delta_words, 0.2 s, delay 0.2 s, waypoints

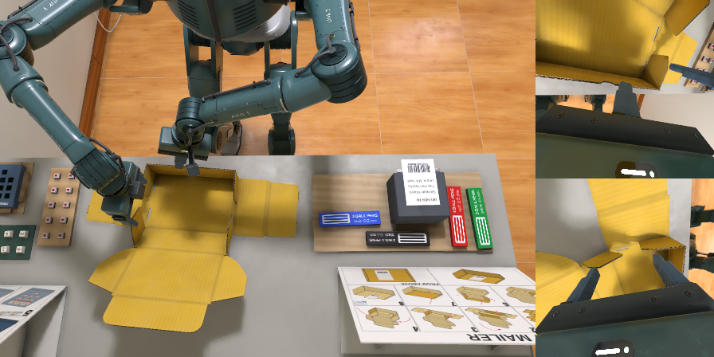R -348 884 245, -1 100 -2, 10 2 100, 94. L -257 897 345, -36 93 -13, -93 -35 4, 0. Base. Camera 985, -4 95 32, 100 4 0

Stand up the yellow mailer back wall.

R left 8 down 1 near 47 tipaway 2 ccw 3 tipright 1 close 1 L right 1 down 12 near 2 tipright 1 open 1 B500500500
